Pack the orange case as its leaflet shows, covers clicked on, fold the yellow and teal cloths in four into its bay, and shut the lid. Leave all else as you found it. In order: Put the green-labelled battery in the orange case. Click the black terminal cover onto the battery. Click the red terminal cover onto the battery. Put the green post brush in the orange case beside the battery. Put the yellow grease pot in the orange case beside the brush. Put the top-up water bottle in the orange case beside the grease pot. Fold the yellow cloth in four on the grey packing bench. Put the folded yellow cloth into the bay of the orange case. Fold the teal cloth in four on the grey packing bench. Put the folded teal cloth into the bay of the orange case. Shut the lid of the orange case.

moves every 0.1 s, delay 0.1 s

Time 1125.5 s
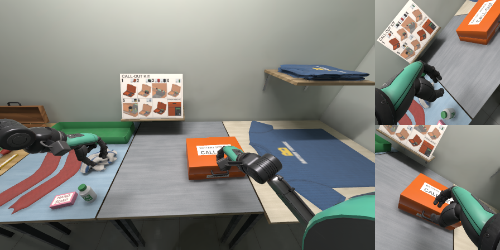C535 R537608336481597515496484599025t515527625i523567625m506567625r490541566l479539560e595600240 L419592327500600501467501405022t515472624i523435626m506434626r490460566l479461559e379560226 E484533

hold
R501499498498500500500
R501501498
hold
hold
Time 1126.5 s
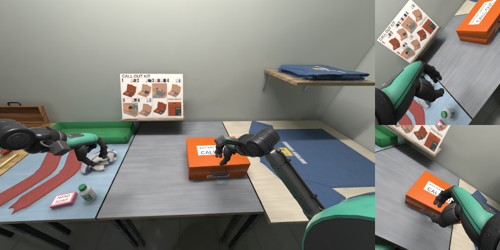C535 R535602336483599499493500600024t515527625i523567625m506567625r490541566l479539560e594599255 L419592327500600501467501405022t515472624i523435626m506434626r490460566l479461559e379560226 E484533

hold
hold
hold
hold
hold
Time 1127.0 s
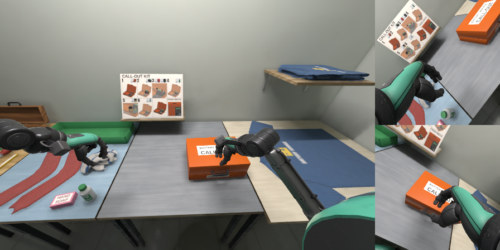C535 R535602336483599499493500600024t515527625i523567625m506567625r490541566l479539560e594599255 L419592327500600501467501405022t515472624i523435626m506434626r490460566l479461559e379560226 E484533

done
